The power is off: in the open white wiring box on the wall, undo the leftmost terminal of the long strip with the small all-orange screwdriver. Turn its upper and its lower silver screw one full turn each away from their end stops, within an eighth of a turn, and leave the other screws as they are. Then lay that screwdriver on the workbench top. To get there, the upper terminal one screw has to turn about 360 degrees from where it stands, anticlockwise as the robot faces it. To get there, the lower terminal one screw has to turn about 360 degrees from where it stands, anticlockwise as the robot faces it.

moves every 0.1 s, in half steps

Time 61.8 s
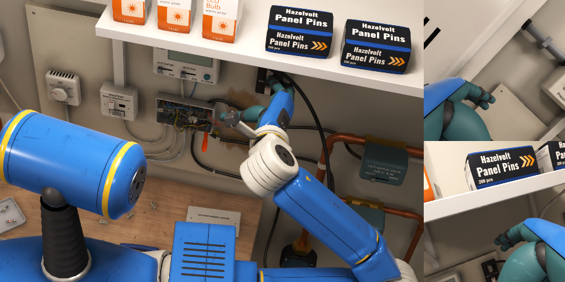C545 R533718493452545575575476562096t515488623i521606624m504606625e597756418 L398753540593504537537502407096t515512623i524395624m506394625e370824458

R499498497 L499498497
hold
Li501500500
Li502500500m501500500
Lm502500500
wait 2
Li501500500
hold
Lt500499500i500501500m500501500
L505500498501500503500t500489501i500515501m500512500
L514504497504498510500t500487501i500515501
L527512496508496518500t500486501i500513500m500512500
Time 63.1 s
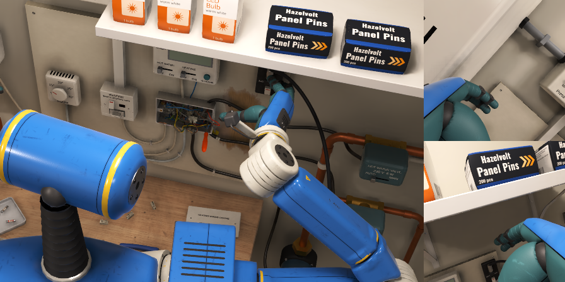C545 R533718494452545575575476562096t515488623i521606624m504606625e597756418 L400753540592507538537505407079t515501624i524409625m506405625e370824458

L538518496509496525500t500487500i500511500m500512500
L548524498511496530500t500487500i500512500m500512500
L556526499511494537500t500488500i500512500m500512500
L559528498512494539500t500489500i500512500m500512500
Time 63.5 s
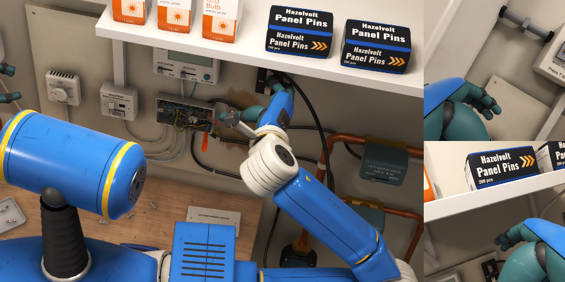C545 R533718493452545575575476562096t515488623i521606624m504606625e597756418 L409759540588524542538520410050t515486625i524423625m506419625e370826456

L560528496514494540500t500490500i500507500m500512500
L562530497515494538500t500491500i500505500m500505500
L562530497515494538500t500498500i500503500m501505500
L564530498514494540500t500497500
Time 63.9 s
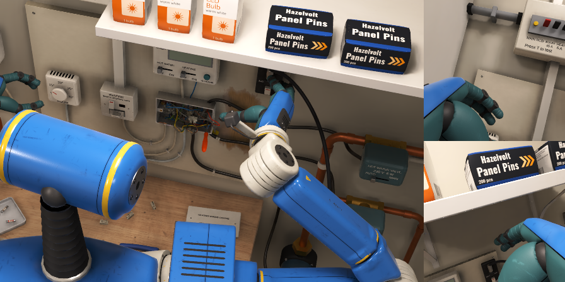C545 R533718493452545575575476562096t515488623i521606624m504606625e597756418 L421766540577541549534538414034t515478625i524430625m506428625e371827455

L564530498514494540500t500496499i500503499m500504499
L565530500514494540500t501487497i499507499m499507498
L562532501512494539500t500496499i500503499m500503499
L561532503512494539500t500503501i500498501m500499501
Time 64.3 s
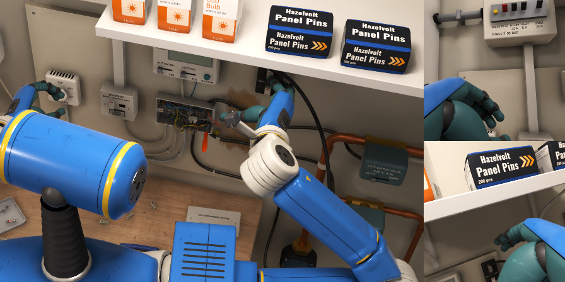C545 R533718493452545575575476562096t515488623i521606624m504606625e597756418 L433774541561556556525554420021t516470623i523435624m506434624e374827457

L563532504513494538500
L565532505515494538500
L566532507514494540500m500499500
L565532509514492540500
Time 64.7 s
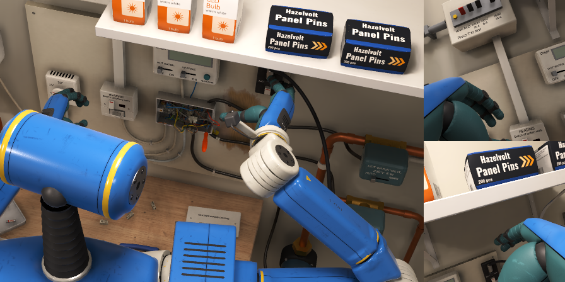C545 R533718493452545575575476562096t515488623i521606624m504606625e597756418 L446781543542564564512567426029t515475625i523431626m506431625e379827460

L566532512514492540500
L566534512514494540500
R497496497 L566534514513494538500
L565534515513494538500
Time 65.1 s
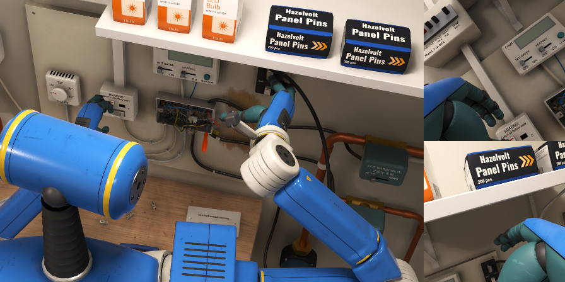C545 R533718493452545575575476562096t515488623i521606624m504606625e597756418 L459788546522566572496574433030t515476625i523431626m506431625e387827465

L565534515513494538500e537488532
L563532515513494538500
L561532516514496536500
L552528515511496532500
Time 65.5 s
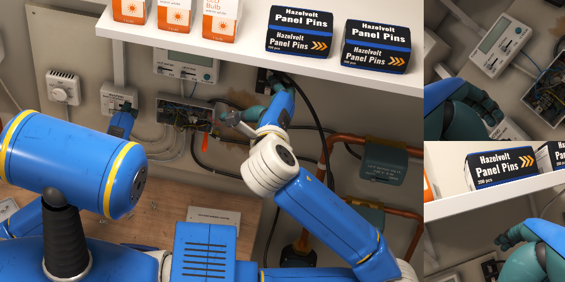C545 R533718493452545575575476562096t515488623i521606624m504606625e597756418 L471795550502562578479577440030t515476625i523431626m506431625e394825471

L541522510508496527500
L532516506507496520500
L522512505506498513500
L512506503503500508500
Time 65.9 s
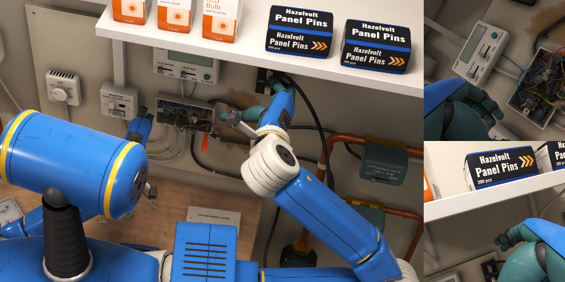C545 R533718493452545575575476562096t515488623i521606624m504606625e597756418 L477798551493558581471577443030t515476625i523431626m506431625e400823473

hold
hold
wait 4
L497496497
L495494496
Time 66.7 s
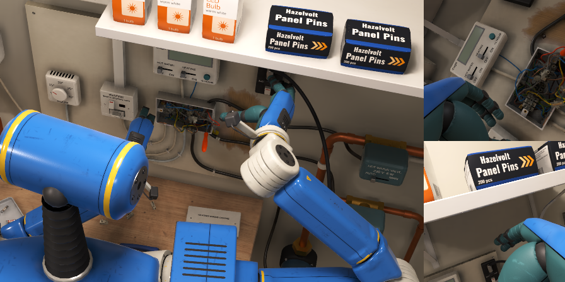C545 R533718493452545575575476562096t515488623i521606624m504606625e597756418 L477798552492558581470576443030t515476625i523431626m506431625e400823474

hold
hold
hold
L501496496497506501500
L505496493496512500500
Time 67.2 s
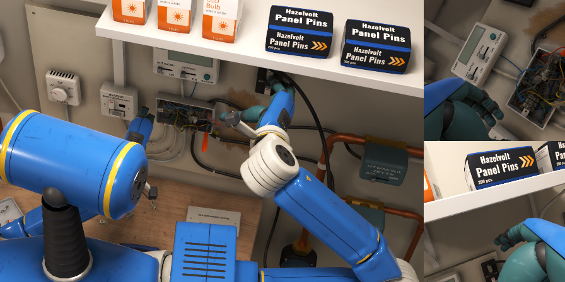C545 R533718493452545575575476562096t515488623i521606624m504606625e597756418 L477798551493558581469576443030t515476625i523431626m506431625e399823474

L510492491493520501500
L513490488492528503500e469482518
L516488487491534505500e461474523
L519490486490538504500e457468526
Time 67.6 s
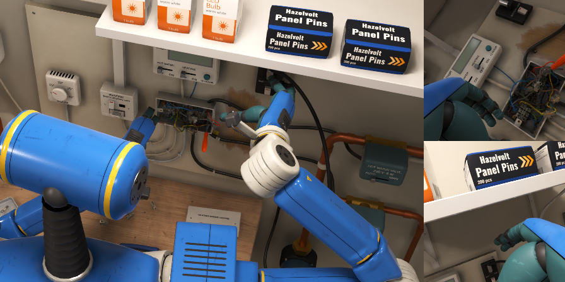C545 R533718493452545575575476562096t515488623i521606624m504606625e597756418 L480797550505562578458572445030t515476625i523431626m506431625e394820477

L521490485488540504500
L523488486488540504500
L520488487490540504500
L520490487490540504500
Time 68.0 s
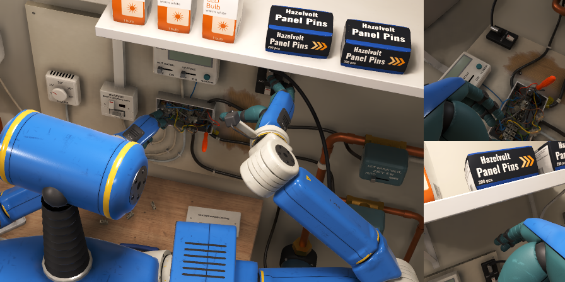C545 R533718493452545575575476562096t515488623i521606624m504606625e597756418 L485796547521568571444567452030t515476625i523431626m506431625e386813482

L520490487487540506500
L522490487487538506500
L522490487487538506500
L522490487488540504500
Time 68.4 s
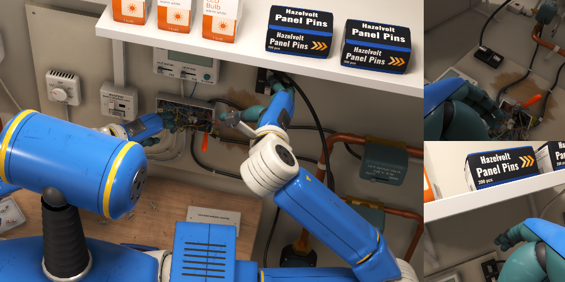C545 R533718493452545575575476562096t515488623i521606624m504606625e597756418 L491795544536575556428561465030t515476625i523431626m506431625e380801489

L523490486488540504500
L522490487488540504500
L524490488487540506500
L522490489487540506500
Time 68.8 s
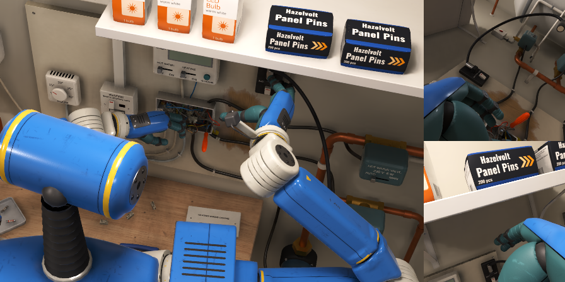C545 R533718493452545575575476562096t515488623i521606624m504606625e597756418 L496794541546580538419556482030t515476625i523431626m506431625e376784496

L522490489487538506500e512420529
L523490492488536504500e529464520
L527490492488538504500
L532494496488540504500
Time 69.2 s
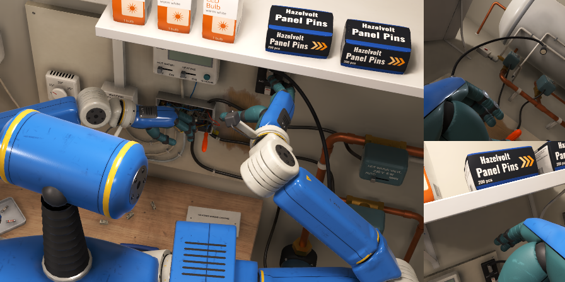C545 R533718493452545575575476562096t515488623i521606624m504606625e597756418 L501793540550583522415552496030t515476625i523431626m506431625e381775500

L540512514490534503500
L548532530493526501500
L547546534497514503500
L537546526499506502500
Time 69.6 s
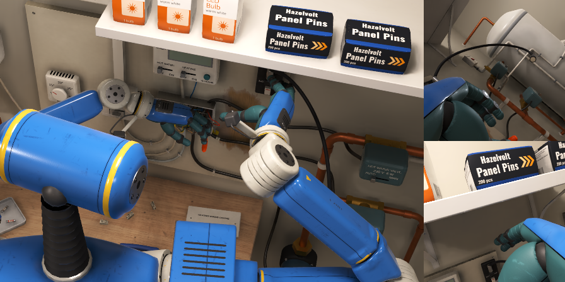C545 R533718494452545575575476562096t515488623i521606624m504606625e597756418 L510798544551586505415551511030t515476625i523431626m506431625e397781502

L524536516
L514526508
L506512502
hold
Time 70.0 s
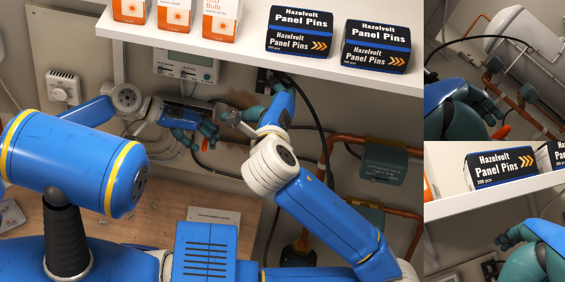C545 R533718493452545575575476562096t515488623i521606624m504606625e597756418 L515804546551586505414550512030t515476625i523431626m506431625e403783502

L496498499
hold
hold
Lt500494500i500506500m500505500
hold
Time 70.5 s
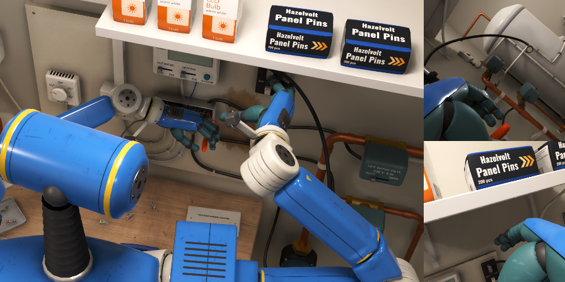C545 R533718493452545575575476562096t515488623i521606624m504606625e597756418 L515805547551586505414550512028t515475625i523432626m506432625e403784502

Lt500494500i500506500m500505500
Lt500495500i500506500m500505500
Lt500495500i500506500m500505500
Lt500495500i500507500m500505500
